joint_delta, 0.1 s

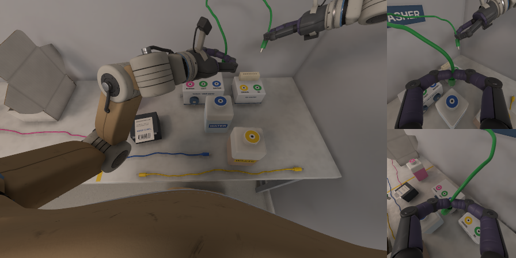R joints 79 31 -41 59 -76 3 149, 595 -172 1166, 41 73 -55, 82 -56 -13, 0, tips 0 -9 130, 0 7 131. L joints 34 -4 -28 120 -51 -68 149, 465 -46 1174, 73 -61 -30, -63 -77 4, 0, tips 0 9 130, 0 -6 131. Torso joints 576. Base. Head 6 60. Camera 84 5 1429, 49 5 -87, 10 -100 0

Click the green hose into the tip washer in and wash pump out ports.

R508489533485473478491500t500509494i500486490 L510467536497425485535500t500491495i500514491 T478 B500500500 E500499
